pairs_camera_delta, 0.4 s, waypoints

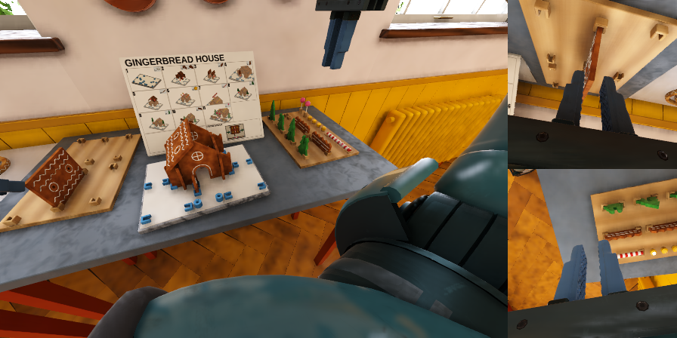R 158 -217 339, 1 73 68, -37 -63 68, 15. L -464 36 316, -16 15 98, -97 18 -18, 19. Base. Head -32 43. Camera 364, 0 -73 -68

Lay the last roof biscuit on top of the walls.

R: position x=+0 y=+0 z=+0 | L: position x=+0 y=+17 z=+18 rotation rx=+0.2 ry=-0.3 rz=+0.4 | base forward=+0 left=+0 turn_left=+0.0
